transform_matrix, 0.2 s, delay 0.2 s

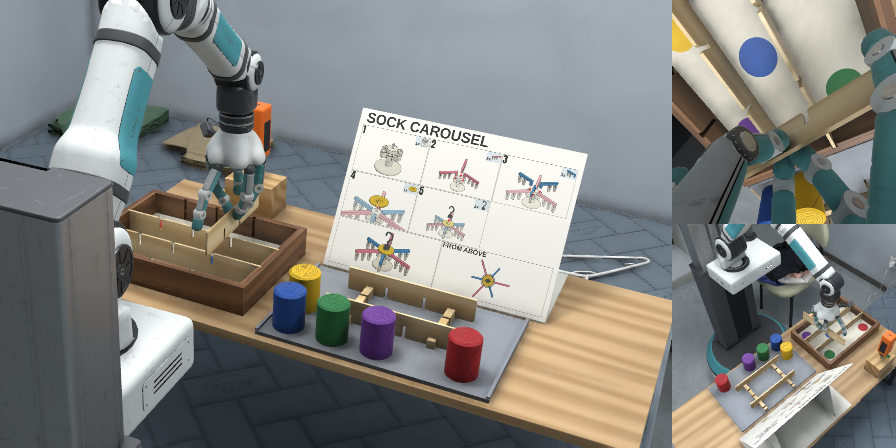R 605 48 459, -6 -1 -100, 6 -100 1, 3, tips 0 -7 146, 89 -29 145, 6 8 147, -6 8 148, -89 -29 145. Camera -841 -644 1257, 84 29 -46, 35 -93 6
matrix: 0.997 0.056 -0.061 0.605 0.055 -0.998 -0.014 0.048 -0.061 0.011 -0.998 0.459; gripper: 0.003; thumb: 0.000 -0.007 0.146; index: 0.089 -0.029 0.145; middle: 0.006 0.008 0.147; ring: -0.006 0.008 0.148; little: -0.089 -0.029 0.145

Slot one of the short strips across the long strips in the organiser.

matrix: 0.997 -0.037 -0.064 0.608 -0.037 -0.999 -0.002 0.069 -0.064 0.005 -0.998 0.445; gripper: 0.000; thumb: 0.000 -0.001 0.143; middle: -0.001 0.001 0.142; ring: -0.001 0.003 0.144
